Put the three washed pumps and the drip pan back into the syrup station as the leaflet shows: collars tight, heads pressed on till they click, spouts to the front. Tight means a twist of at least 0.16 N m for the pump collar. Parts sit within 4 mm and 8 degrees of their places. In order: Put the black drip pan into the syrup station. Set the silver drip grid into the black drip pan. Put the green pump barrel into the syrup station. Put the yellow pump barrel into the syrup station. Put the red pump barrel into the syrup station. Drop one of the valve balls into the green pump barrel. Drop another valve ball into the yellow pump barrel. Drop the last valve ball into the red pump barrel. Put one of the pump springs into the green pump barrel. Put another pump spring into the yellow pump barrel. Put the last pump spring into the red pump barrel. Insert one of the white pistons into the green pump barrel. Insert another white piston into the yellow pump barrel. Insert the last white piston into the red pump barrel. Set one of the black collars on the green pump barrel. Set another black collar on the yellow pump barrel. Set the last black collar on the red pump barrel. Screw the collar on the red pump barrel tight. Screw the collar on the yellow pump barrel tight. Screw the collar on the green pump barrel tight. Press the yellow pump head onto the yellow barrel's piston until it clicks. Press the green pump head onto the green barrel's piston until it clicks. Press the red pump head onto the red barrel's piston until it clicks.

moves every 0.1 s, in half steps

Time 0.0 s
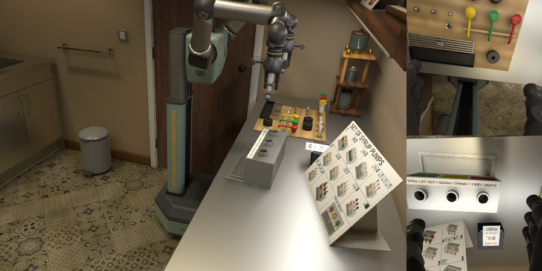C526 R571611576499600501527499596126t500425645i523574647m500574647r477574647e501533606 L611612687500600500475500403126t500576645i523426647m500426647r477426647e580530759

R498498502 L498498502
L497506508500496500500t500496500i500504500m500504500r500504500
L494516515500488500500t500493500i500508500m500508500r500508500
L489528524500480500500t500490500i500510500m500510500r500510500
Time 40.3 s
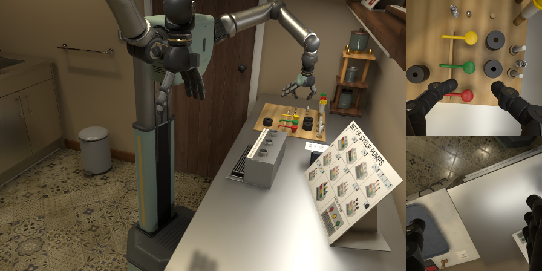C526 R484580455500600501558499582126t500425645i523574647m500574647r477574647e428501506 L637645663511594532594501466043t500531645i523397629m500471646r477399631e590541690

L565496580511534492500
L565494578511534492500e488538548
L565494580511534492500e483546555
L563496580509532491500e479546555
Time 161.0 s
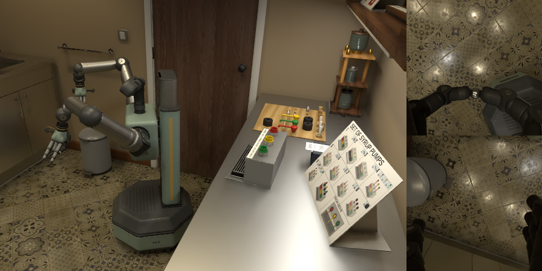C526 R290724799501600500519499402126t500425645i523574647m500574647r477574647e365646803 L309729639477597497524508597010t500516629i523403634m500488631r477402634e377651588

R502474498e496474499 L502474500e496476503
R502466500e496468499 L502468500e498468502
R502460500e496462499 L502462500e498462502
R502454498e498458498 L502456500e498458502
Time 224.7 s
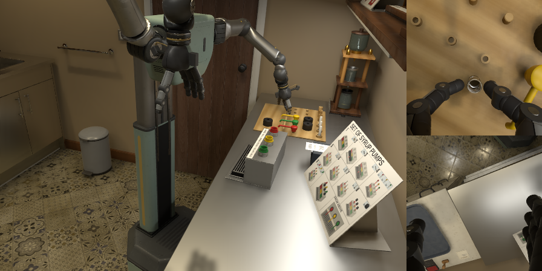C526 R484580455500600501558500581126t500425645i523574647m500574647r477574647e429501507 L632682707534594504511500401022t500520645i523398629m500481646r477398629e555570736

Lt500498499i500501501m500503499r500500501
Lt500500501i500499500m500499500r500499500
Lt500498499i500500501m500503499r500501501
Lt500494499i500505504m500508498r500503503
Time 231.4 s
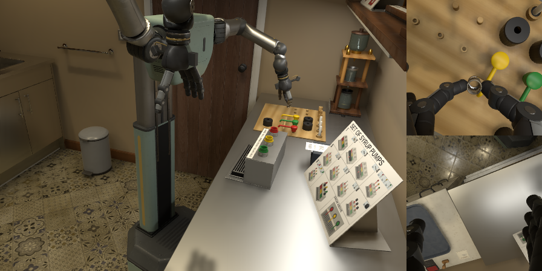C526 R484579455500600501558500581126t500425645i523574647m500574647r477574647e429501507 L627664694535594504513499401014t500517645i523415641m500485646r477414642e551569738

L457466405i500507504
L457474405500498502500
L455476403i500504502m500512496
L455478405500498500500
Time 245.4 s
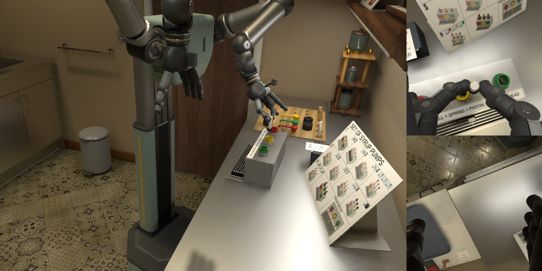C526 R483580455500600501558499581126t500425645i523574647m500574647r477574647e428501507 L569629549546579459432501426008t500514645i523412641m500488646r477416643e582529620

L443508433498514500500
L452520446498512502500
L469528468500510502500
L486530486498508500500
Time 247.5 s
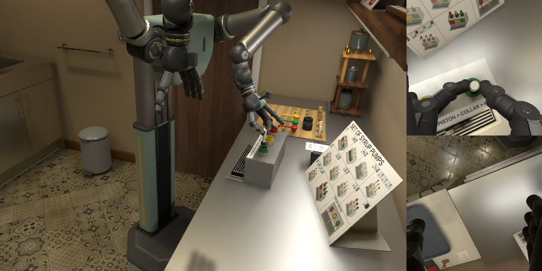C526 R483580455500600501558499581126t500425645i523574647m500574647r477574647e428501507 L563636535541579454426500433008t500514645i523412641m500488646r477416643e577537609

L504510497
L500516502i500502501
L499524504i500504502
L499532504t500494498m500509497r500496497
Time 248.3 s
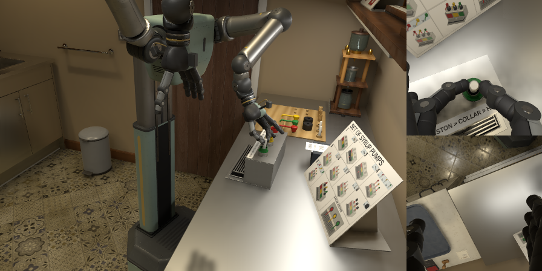C526 R483580455500600501558499581126t500425645i523574647m500574647r477574647e428501507 L564646534541579454426500433011t500515645i523413641m500486646r477416643e578543606

Lt500501500i500499499m500499500
Lt500503500i500498498m500497500r500496498
Lt500506500i500493495m500495500r500492495
Lt500505500i500489492r500491494
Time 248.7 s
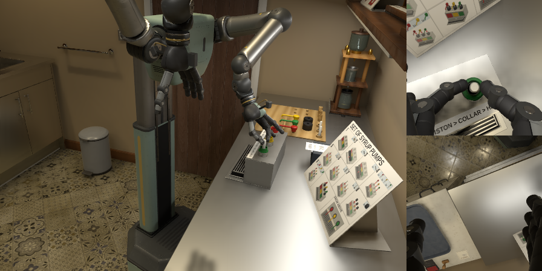C526 R483580455500600501558499581126t500425645i523574647m500574647r477574647e428501507 L563646534541579454426500433016t500517645i523411640m500484646r477413641e578543606

Li500489492r500488491
Li500491493r500491493
L501494504t500501500i500494495m500499500r500495496
L501478504t500501500r500496497
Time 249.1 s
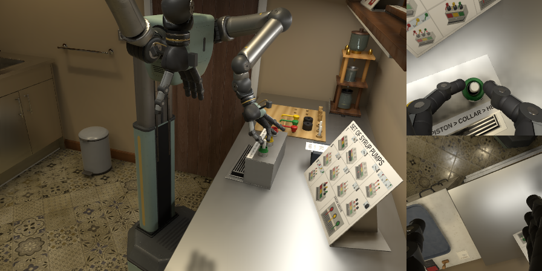C526 R483580455500600501558499581126t500425645i523574647m500574647r477574647e428501507 L564645534541579454426500433022t500521645i523399631m500481646r477403634e578543606

L503460506500498500500i500498498r500496497
L513452518500496500500r500496496
L525456537502496502500r500496497
L546472558502494502500i500498498r500496496
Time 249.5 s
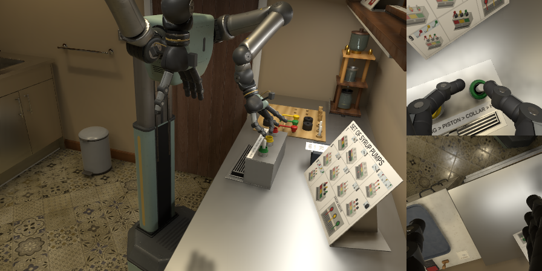C526 R483580454500600501558499581126t500425645i523574647m500574647r477574647e428501507 L567637538542579456427500432023t500521645i523399631m500480646r477401632e580537612

L561488575500490502500r500496496
L568502584500490502500i500497497r500498498
L570512587502490502500e540502583
L568516584502490502500e534504584
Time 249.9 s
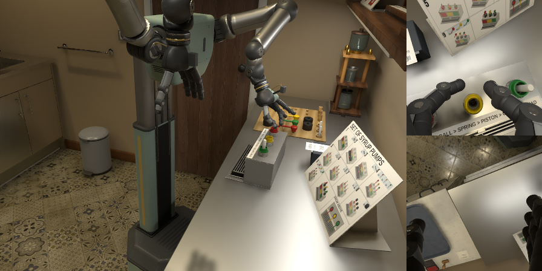C526 R484579455500600501558499581126t500425645i523574647m500574647r477574647e428501507 L581637555543580459432500427023t500521645i523399631m500480646r477397629e589536630

L568514584502490502500
L566516584502490502500
L566516584502490502500
L568518586502490502500e524546616
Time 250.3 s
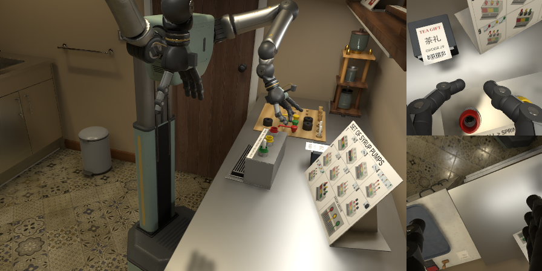C526 R483580455500600501558499581126t500425645i523574647m500574647r477574647e428501507 L596641573545582464438500422023t500521645i523400631m500480646r477397629e595539651

L568518584500490502500e516554619
L570518585500490502500e504556623
L570516585502490502500e493548614
L568516586502490502500
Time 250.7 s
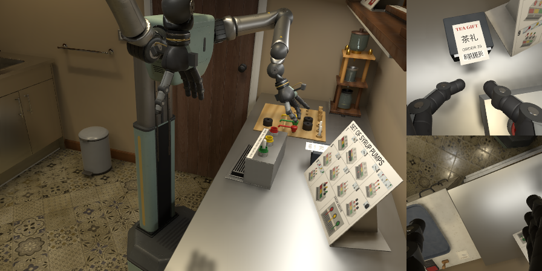C526 R484580455500600501558499581126t500425645i523574647m500574647r477574647e428501507 L611645592546583469444500417023t500521645i523400631m500480646r477397629e597550678

L568516582500490500500e477540598
L568516584500490502500e472544593
L568516586502490502500e469534581
L568516582502490502500e470522563
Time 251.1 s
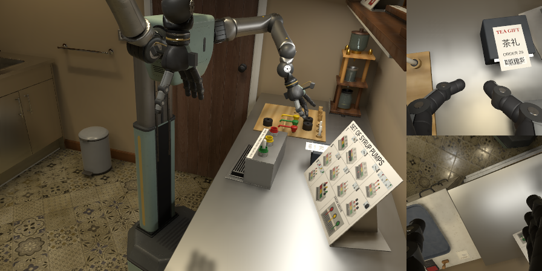C526 R484579455500600501558499581126t500425645i523574647m500574647r477574647e428501507 L626649610547584473450500413023t500521645i523400631m500480646r477397629e590558699

L570518581500490502500e471516554
L570516583500490502500
L568514582500490500500
L568518584502488502500
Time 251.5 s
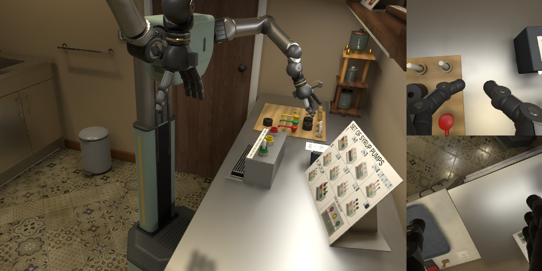C526 R484579455500600501558499581126t500425645i523574647m500574647r477574647e428501507 L642653628548585477457500410023t500521645i523400631m500480646r477397629e584562710

L566518582502490502500
L565522580500490502500
L563530578500490502500
L555540567502490502500
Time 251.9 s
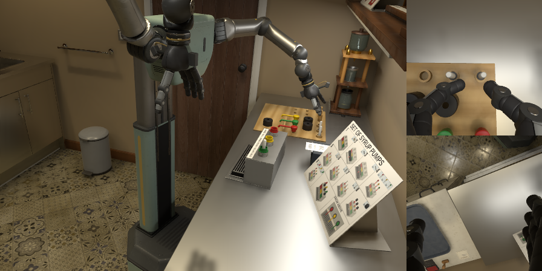C526 R484579455500600501558500581126t500425645i523574647m500574647r477574647e428501507 L656659646547586481464500407023t500521645i523400631m500480646r477397629e581565714

L541550553502492500500
L524548531500494500500
L508538513500496500500
L500520502
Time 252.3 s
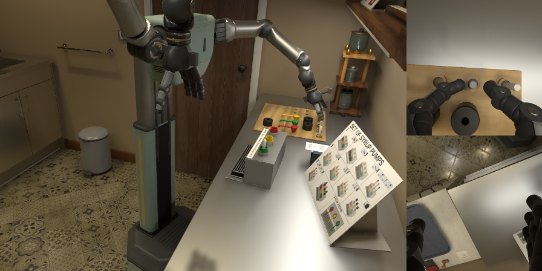C526 R484579455500600501558500581126t500425645i523574647m500574647r477574647e428501507 L663669654547587484468500405023t500521645i523400631m500480646r477397629e583567711

hold
L496498501
hold
hold
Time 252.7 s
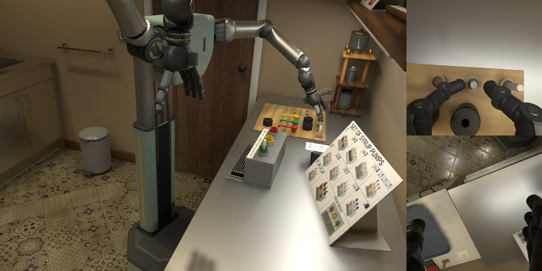C526 R484579455500600501558500581126t500425645i523574647m500574647r477574647e428501507 L663670654548587484469500405023t500521645i523400631m500480646r477397629e583567711

hold
L498498498
L496498499
L496496499
hold
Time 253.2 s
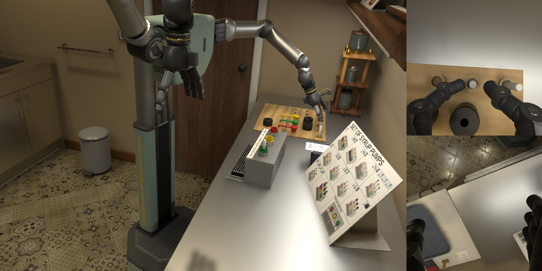C526 R484579455500600501558500581126t500425645i523574647m500574647r477574647e428501507 L663670654548587484468500405023t500521645i523400631m500480646r477397629e583567711

hold
hold
L500506502
L501514504
L500520502
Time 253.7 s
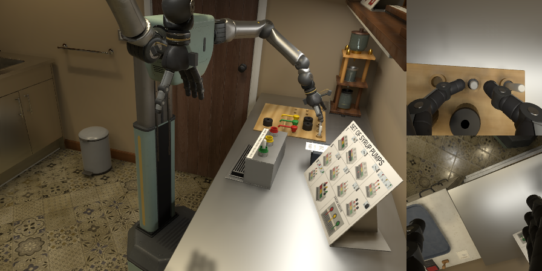C526 R484579455500600501558500581126t500425645i523574647m500574647r477574647e428501507 L663671654547587484469500405023t500521645i523400631m500480646r477397629e583568710

L498520500t500498500i500498498m500501500
L498518500t500495500m500505500
L498514502
Lt500495500m500505500
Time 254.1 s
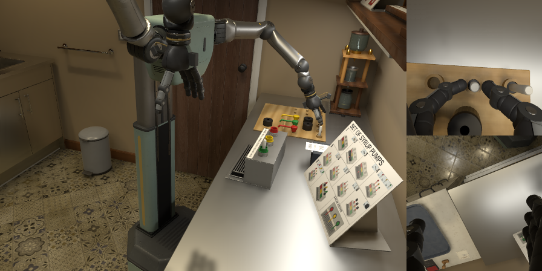C526 R484579455500600501558500581126t500425645i523574647m500574647r477574647e428501507 L663676654547587484469500405017t500518645i523400632m500484646r477397629e585569709

L496502501t500495500m500505500
Lt500495500m500505500
Lt500495500m500505500
Lt500498499m500504498r500501501
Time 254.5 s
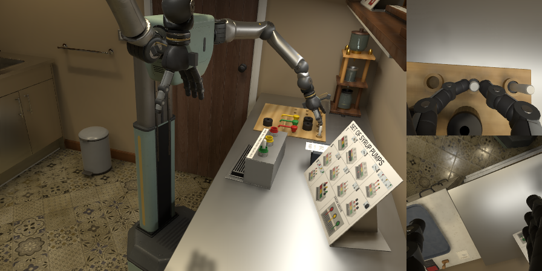C526 R484579455500600501558500581126t500425645i523574647m500574647r477574647e428501507 L663676654548587484468500405010t500514645i523400632m500487647r477397629e585569709

L498498500t500495497i500499499m500509496r500504504
Lt500492496i500503503m500513494r500506505
Li500506505r500506505
L498494500t500492497i500507505r500506505
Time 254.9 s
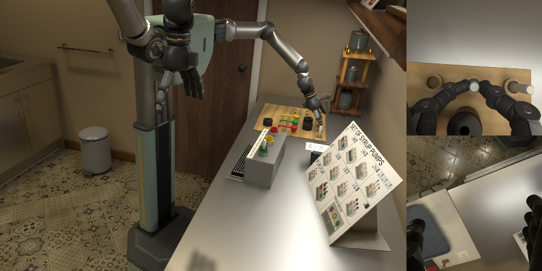C526 R484579455500600501558500581126t500425645i523574647m500574647r477574647e428501507 L663676654547587484468500405008t500514645i523403634m500488646r477402633e585569709

L498476500i500506505r500506505
L498456498i500505503r500507505
L491436493500502500500i500505503r500506504
L480424487500506500500i500505503
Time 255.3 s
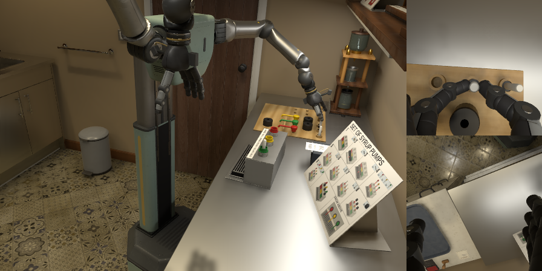C526 R484579455500600501558500581126t500425645i523574647m500574647r477574647e428501507 L663668653547587484468500405008t500514645i523411640m500488646r477410639e582567712

L462422471500510500500i500506503r500504503
L445428455500510500500i500505503r500505503
L436440442500510500500i500505503m500513495r500503502
L431454439500510500500i500505502r500501500
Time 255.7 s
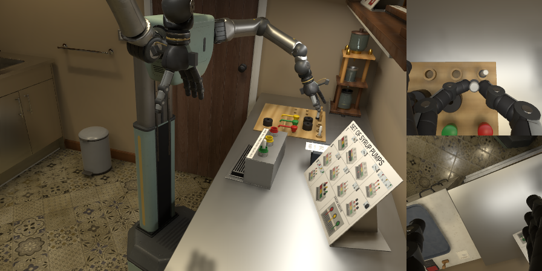C526 R484579455500600501558500581126t500425645i523574647m500574647r477574647e428501507 L652653644546586480461500408008t500514645i523417643m500488646r477415642e579565717

L429462435500512500500i500503501r500501500
L426468433500512502500e517484479
L422472432500510502500i500502501r500503502e521480473
L422474434500510500500r500504502e524482469
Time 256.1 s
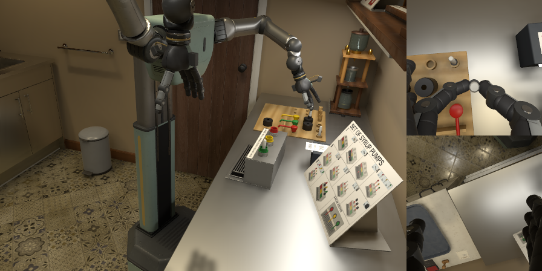C526 R484579455500600501558500581126t500425645i523574647m500574647r477574647e428501507 L636646629545586477454500411008t500514645i523420644m500488646r477416642e581562714

L423478436500510500500
L422478432500512500500
L424480434500512502500
L422480432500510502500r500502501
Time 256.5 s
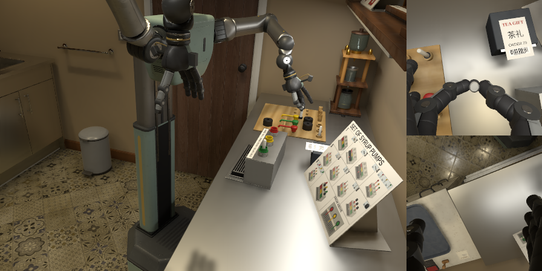C526 R484579455500600501558500581126t500425645i523574647m500574647r477574647e428501507 L620641614543587473446500416008t500514645i523422645m500488646r477420644e587558705

L422478432500510500500e535468429
L422480434500512500500e533466417
L422480434500512502500e530468409
L422480434500510502500e526466406
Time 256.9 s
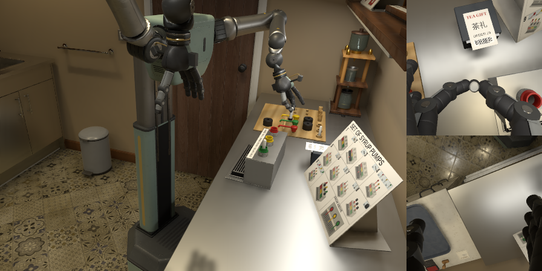C526 R484579455500600501558500581126t500425645i523574647m500574647r477574647e428501507 L603637599540587470440500420008t500514645i523422645m500488646r477421645e594552688

L422478432500510500500
L424478434500510500500
L422480434500512500500
L424480434500512500500e491452386
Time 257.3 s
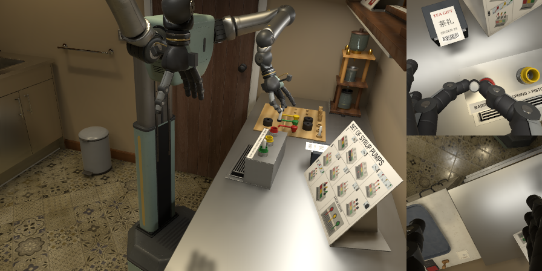C526 R484580455500600501558500581126t500425645i523574647m500574647r477574647e428501507 L587633584538587467434500425008t500514645i523422645m500488646r477421645e597544664

L424484432500512502500e478444384
L430490429500510500500e475460388
L443502433498508500500e479490406
L460512441498508500500
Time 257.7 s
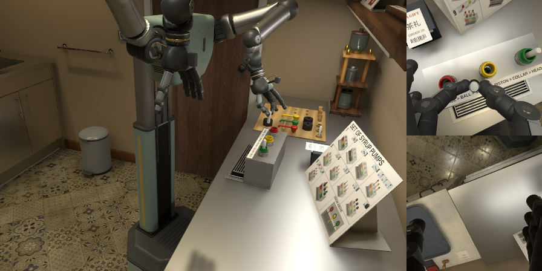C526 R483580455500600501558499581126t500425645i523574647m500574647r477574647e428501507 L572631568535587464428500430008t500514645i523422645m500488646r477421645e592536639

L482520458500508500500
L499522474
L503516490498502502500
hold
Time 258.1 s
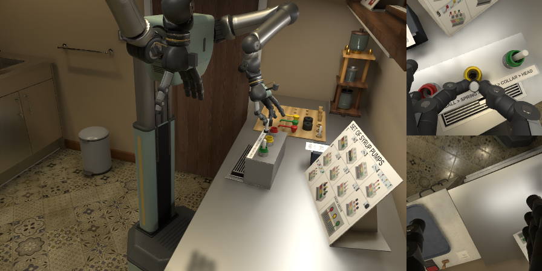C526 R484580455500600501558499581126t500425645i523574647m500574647r477574647e428501507 L570635560533587463426500433008t500514645i523422645m500488646r477421645e592539633

hold
hold
hold
hold
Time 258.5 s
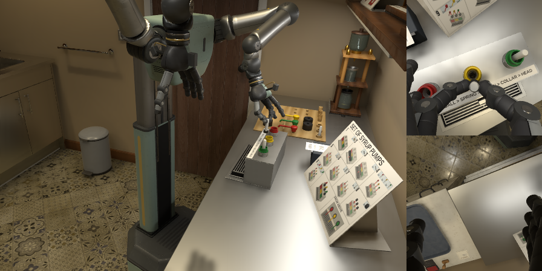C526 R483580455500600501558499581126t500425645i523574647m500574647r477574647e428501507 L570635560533587463426500433008t500514645i523422645m500488646r477421645e592540633

hold
L503498506
hold
hold
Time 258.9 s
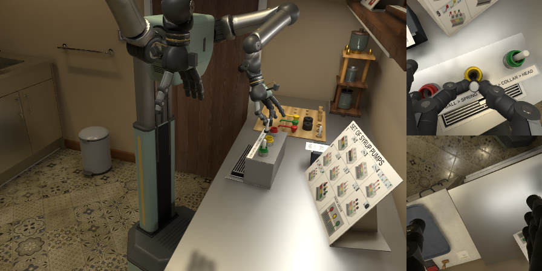C526 R483580455500600501558499581126t500425645i523574647m500574647r477574647e428501507 L570635561533587463426500433008t500514645i523422645m500488646r477421645e592540634

hold
hold
L502500500
L505500495
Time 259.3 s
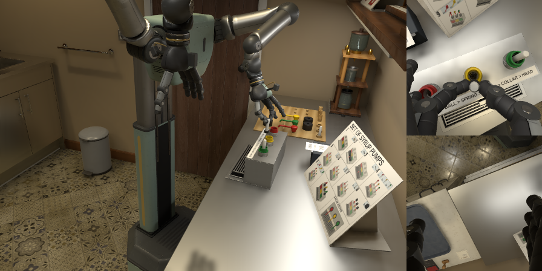C526 R483580455500600501558499581126t500425645i523574647m500574647r477574647e428501507 L571636560533587463426500433008t500514645i523422645m500488646r477421645e592540634

L509502491
L511502488
L509504491
L505506495t500495498m500509496
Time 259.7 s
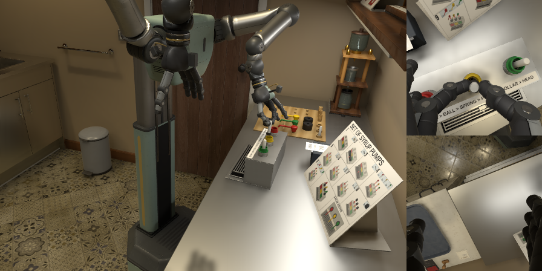C526 R483580455500600501558499581126t500425645i523574647m500574647r477574647e428501507 L573637557533587463426500433008t500514645i523422645m500488646r477421645e592541633

L504510499500500498500t500497499i500497498m500505498r500498499
L500516502i500494497r500495497
L499526504i500493496r500493496
L499532504t500497499i500496498m500505498r500496498
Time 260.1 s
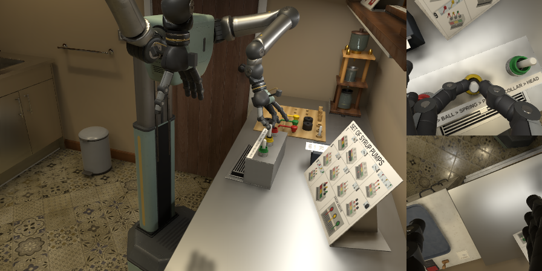C526 R483580455500600501558499581126t500425645i523574647m500574647r477574647e428501507 L573641557534587463426500433009t500514645i523416642m500488646r477416642e593544632

L500530502t500499500i500502501m500502500r500501501
L500522502t500501500i500505502m500499500r500505503
L499510504
Lt500501500
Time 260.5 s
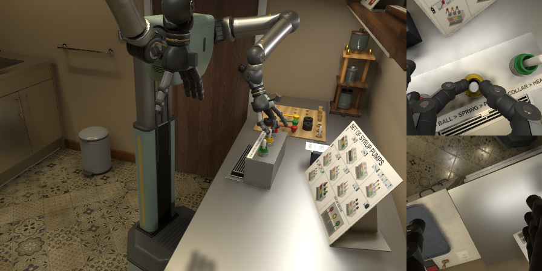C526 R483580455500600501558499581126t500425645i523574647m500574647r477574647e428501507 L573646557534587463426500433011t500515645i523421644m500486647r477420644e593548631

Lt500501500m500499500
Lt500503500m500497500
L500500502t500505500i500493497m500495500r500493496
Li500486492r500488493
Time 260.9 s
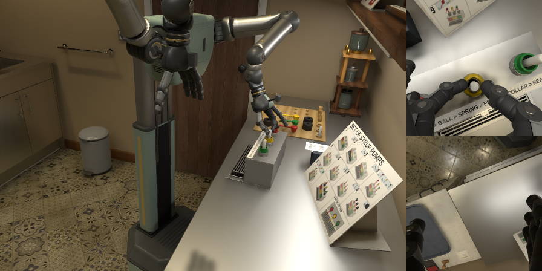C526 R483580455500600501558499581126t500425645i523574647m500574647r477574647e428501507 L573646557534587463426500433018t500519645i523418643m500483647r477417643e593548631

Li500486492r500487492
L498494502t500501500i500485490m500499500r500487491
L499476504t500502500i500489492m500498500r500489492
L503460506m500499500r500491493
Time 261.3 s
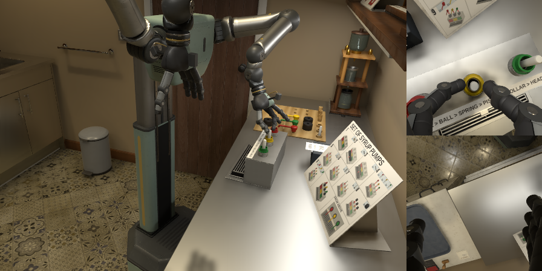C526 R483580455500600501558499581126t500425645i523574647m500574647r477574647e428501507 L573643557534587463425500433022t500521645i523401632m500481647r477402633e593546631

L514454516500496500500i500496496m500499500
L529460532500494500500i500497498r500497497e506472546
L549476550500492500500e513482567
L567492566500490500500
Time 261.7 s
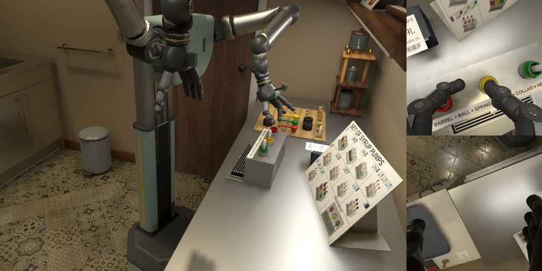C526 R483580454500600501558499581126t500425645i523574647m500574647r477574647e428501507 L581636565535587465429500430024t500522645i523397629m500480647r477400631e594541641

L577508574500490500500r500497497
L577518576498490500500
L575522575500490500500
L574522573500488500500e501524597
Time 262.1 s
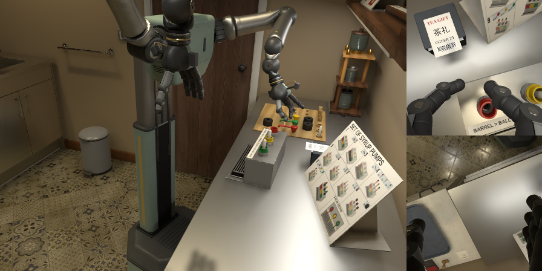C526 R484579455500600501558499581126t500425645i523574647m500574647r477574647e428501507 L598640581538587467435500424024t500522645i523397629m500480647r477400631e598546664

L574522573500488500500
L574522573500490500500
L575522575500490500500
L575522575500490498500
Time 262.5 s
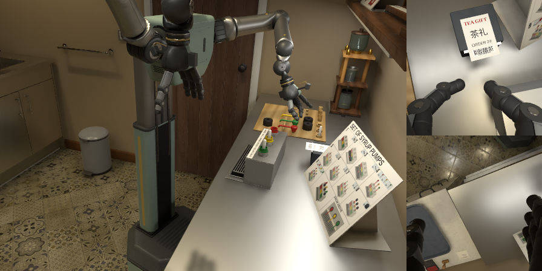C526 R483579455500600501558499581126t500425645i523574647m500574647r477574647e428501507 L615645597540587471441500419024t500522645i523397629m500480647r477400631e595552684

L577524574500488498500e479524569
L576524572500488500500e479518557
L574522571500490500500e479526553
L574522571500490498500e477534552
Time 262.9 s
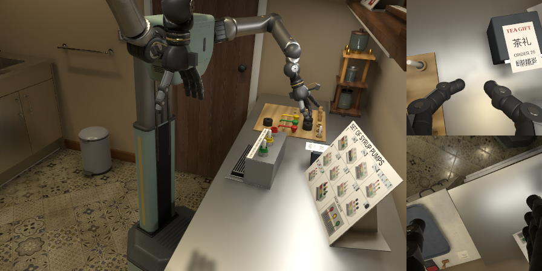C526 R484580455500600501558499581126t500425645i523574647m500574647r477574647e428501507 L632651613542587474448500415024t500522645i523397629m500480647r477400631e590558699

L574522573500490498500e479526541
L575524575500488500500
L572530571500488500500
L567536566500490498500
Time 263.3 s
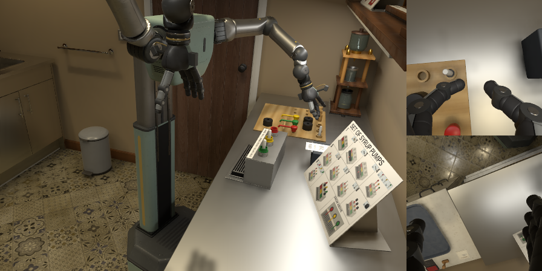C526 R484579455500600501558500581126t500425645i523574647m500574647r477574647e428501507 L649657629544587478455500411024t500522645i523397629m500480647r477400631e586563706

L560546558500490498500
L547552546500492500500
L526550527500494500500
L510538511500496498500
